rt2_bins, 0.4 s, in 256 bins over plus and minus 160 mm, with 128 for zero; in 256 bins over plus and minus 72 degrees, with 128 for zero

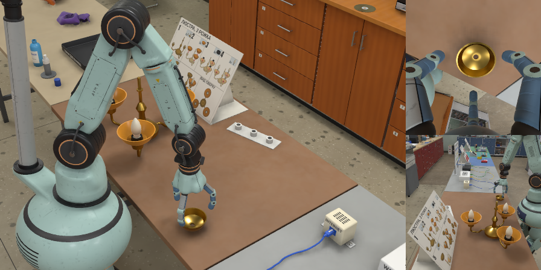R 162 -242 74, 0 0 -100, -11 -99 0, 108, tips 0 -62 147, 53 31 146, -53 31 147. Base. Camera -629 -1047 1150, 59 56 -58, 69 -72 0

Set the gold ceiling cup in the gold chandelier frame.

0 131 124 108 128 128 128 82 128 133 128 123 125 128 133 125 128 128 128 128
